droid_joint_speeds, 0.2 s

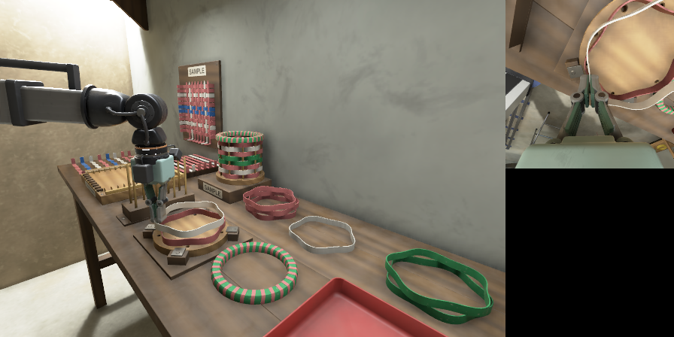R joints 35 86 85 85 0 -86 -71, 565 -359 64, 0 0 -100, 59 -81 0, 1. Torso joints 649. Base. Camera 364 -893 327, 65 71 -28, 74 -67 0

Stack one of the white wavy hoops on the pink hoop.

[0.00, 0.00, 0.000, 0.000, 0.00, 0.01, 0.00, 1.00, 0.000, 0.000, 0.000, 0.00]
